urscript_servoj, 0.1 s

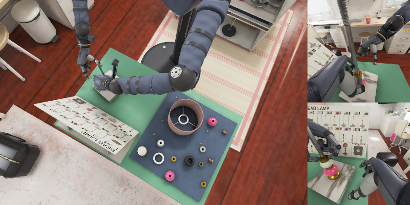R joints 68 33 -110 79 54 -7 72, 571 -49 69, -13 56 -82, 97 23 0, 59, tips 15 -4 125, 15 97 125, 6 43 75, -10 41 66, -22 39 59. L joints 81 32 -119 80 -36 20 153, 541 53 123, -32 -39 -86, -77 64 0, 14, tips 17 -27 107, 17 -66 108, 7 -45 63, -10 -42 56, -22 -41 51. Torso joints 739. Base. Camera 602 554 1081, -18 -24 -95, -80 60 0
servoj([1.1802, 0.5725, -1.9153, 1.3767, 0.9449, -0.1286, 1.2578]) # right
rq_move(97) # right
set_thumb([0.015, -0.004, 0.125]) # right
set_index([0.015, 0.097, 0.125]) # right
set_middle([0.006, 0.043, 0.075]) # right
set_ring([-0.010, 0.041, 0.066]) # right
set_little([-0.022, 0.039, 0.059]) # right
servoj([1.4197, 0.5663, -2.0823, 1.3965, -0.6217, 0.3529, 2.6635]) # left
rq_move(219) # left
set_thumb([0.017, -0.027, 0.107]) # left
set_index([0.017, -0.066, 0.108]) # left
set_middle([0.007, -0.045, 0.063]) # left
set_ring([-0.010, -0.042, 0.056]) # left
set_little([-0.022, -0.041, 0.051]) # left
set_torso([0.739])
set_base([0.000, 0.000, 0.0000])

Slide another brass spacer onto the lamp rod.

servoj([1.1797, 0.5730, -1.9142, 1.3776, 0.9440, -0.1295, 1.2579]) # right
rq_move(98) # right
set_little([-0.021, 0.039, 0.059]) # right
servoj([1.4281, 0.5700, -2.0892, 1.4056, -0.6215, 0.3434, 2.6734]) # left
rq_move(198) # left
set_thumb([0.016, -0.020, 0.107]) # left
set_index([0.016, -0.074, 0.108]) # left
set_middle([0.007, -0.044, 0.066]) # left
set_ring([-0.010, -0.041, 0.058]) # left
set_little([-0.022, -0.040, 0.053]) # left
